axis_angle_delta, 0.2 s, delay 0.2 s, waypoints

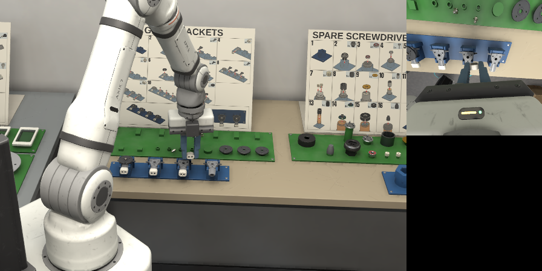R 496 125 70, 1 1 -100, 79 -62 0, 20. Base. Camera -545 -913 1024, 62 59 -52, 70 -71 2

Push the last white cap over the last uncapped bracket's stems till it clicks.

position: 0.0 -7.0 -1.7; rotation: -0.03 0.00 -1.00 8.6; gripper: 1.2
base: -0.1 0.0 0.0
